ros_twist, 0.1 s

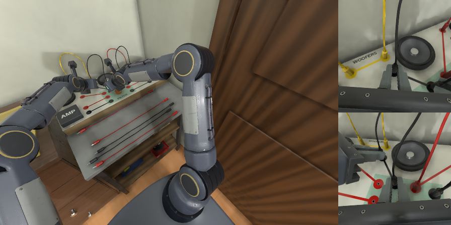R 679 -150 72, 73 24 -64, 31 -95 -1, 11. L 751 -85 71, 66 -41 -63, -53 -85 0, 11. Base. Camera 32 -48 546, 50 -39 -77, -62 -79 0

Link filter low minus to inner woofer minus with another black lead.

right_twist: {linear: {x: -0.007, y: -0.007, z: -0.029}, angular: {x: 0.00, y: 0.00, z: 0.00}}
right_gripper: {position: 0.000}
left_twist: {linear: {x: 0.000, y: 0.001, z: -0.020}, angular: {x: 0.00, y: 0.00, z: 0.00}}
left_gripper: {position: 0.000}
cmd_vel: {linear: {x: 0.000, y: 0.000}, angular: {z: 0.00}}
